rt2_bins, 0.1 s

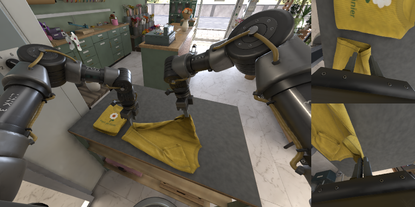R 547 -121 954, -10 -32 -94, 95 -30 0, 5. L 535 187 873, 0 0 -100, 96 -29 0, 36. Base. Camera 133 8 1404, 73 7 -68, 10 -100 0

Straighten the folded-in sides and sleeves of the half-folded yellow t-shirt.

0 129 128 128 128 128 128 242 128 128 128 128 128 128 172 128 128 128
